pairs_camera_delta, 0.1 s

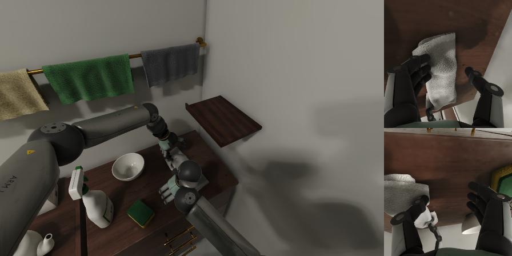R -75 272 684, -29 56 78, -80 31 -52, 79, tips 0 -49 145, 23 47 146, 0 48 146, -23 48 147. L -82 121 825, 29 59 76, 83 -55 11, 69, tips 0 44 145, 23 -43 146, 0 -43 146, -23 -43 147. Base. Head -8 42. Camera 706, 0 -74 -67

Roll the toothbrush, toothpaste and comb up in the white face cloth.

R: position x=+1 y=+3 z=+4 rotation rx=+0.1 ry=+0.0 rz=+0.0 grip=+1 thumb thumb_x=+0 thumb_y=-1 thumb_z=+0 index index_x=+0 index_y=+0 index_z=+0 ring ring_x=+0 ring_y=+0 ring_z=+0 | L: position x=-3 y=+7 z=+5 grip=+1 index index_x=+0 index_y=+0 index_z=+0 middle middle_x=+0 middle_y=+0 middle_z=+0 ring ring_x=+0 ring_y=-1 ring_z=+0
